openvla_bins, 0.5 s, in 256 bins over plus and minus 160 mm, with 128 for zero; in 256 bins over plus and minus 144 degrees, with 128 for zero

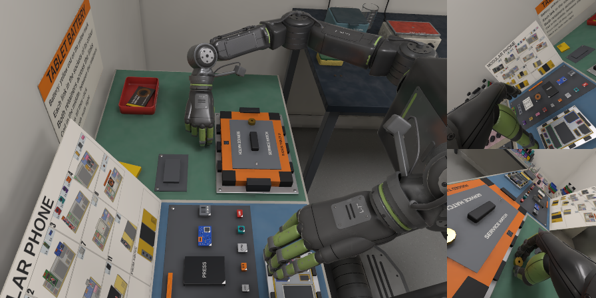R -51 -31 995, -7 68 73, 3 73 -68, 14, tips 15 30 124, 24 59 125, 6 59 125, -10 40 60, -21 40 54. L 127 146 510, -7 68 73, 100 2 7, 96, tips 15 12 123, 21 -106 124, 4 -106 125, -13 -107 122, -28 -104 102. Base. Camera 710, 7 -68 -73

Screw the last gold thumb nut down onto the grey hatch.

140 99 88 128 124 123 0 128 129 128 128 128 128 128 128 128 128 129 126 128 129 126 128 128 128 128 128 128 255 128 128 128 128 128 128 128 128 128 128 128 128 128 128 128 128 128 128
